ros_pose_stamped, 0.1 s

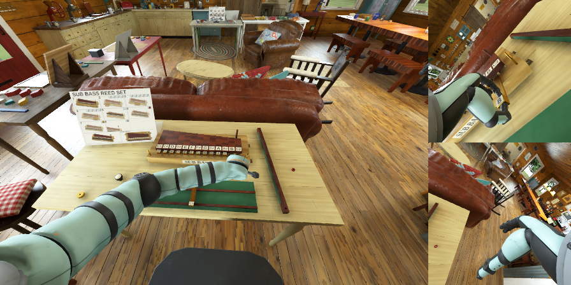R 451 -454 1308, 0 0 -100, 88 -48 0, 81, tips 13 -10 103, 18 89 104, 3 90 105. L 499 -58 860, 7 3 -100, -100 -5 -7, 7, tips 14 -23 92, 17 -47 91, 6 -38 53. Base. Camera 104 2 1449, 69 4 -73, 6 -100 0
right_pose: {position: {x: 0.4511, y: -0.4542, z: 1.3085}, orientation: {x: -0.860, y: -0.510, z: -0.001, w: 0.001}}
right_gripper: {position: 0.0806}
right_thumb: {thumb_x: 0.0126, thumb_y: -0.0103, thumb_z: 0.1033}
right_index: {index_x: 0.0178, index_y: 0.0890, index_z: 0.1043}
right_middle: {middle_x: 0.0034, middle_y: 0.0896, middle_z: 0.1053}
left_pose: {position: {x: 0.4994, y: -0.0577, z: 0.8598}, orientation: {x: -0.725, y: 0.688, z: -0.017, w: 0.035}}
left_gripper: {position: 0.0067}
left_thumb: {thumb_x: 0.0144, thumb_y: -0.0230, thumb_z: 0.0923}
left_index: {index_x: 0.0169, index_y: -0.0471, index_z: 0.0913}
left_middle: {middle_x: 0.0056, middle_y: -0.0376, middle_z: 0.0527}
base: {forward: 0.0000, left: 0.0000, turn_left: 0.000}

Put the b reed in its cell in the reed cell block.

right_pose: {position: {x: 0.4510, y: -0.4542, z: 1.3085}, orientation: {x: -0.860, y: -0.510, z: -0.001, w: 0.001}}
left_pose: {position: {x: 0.5070, y: -0.0578, z: 0.8600}, orientation: {x: -0.723, y: 0.690, z: -0.019, w: 0.038}}
left_gripper: {position: 0.0001}
left_thumb: {thumb_x: 0.0144, thumb_y: -0.0276, thumb_z: 0.0888}
left_index: {index_x: 0.0169, index_y: -0.0397, index_z: 0.0873}
left_middle: {middle_x: 0.0056, middle_y: -0.0371, middle_z: 0.0533}
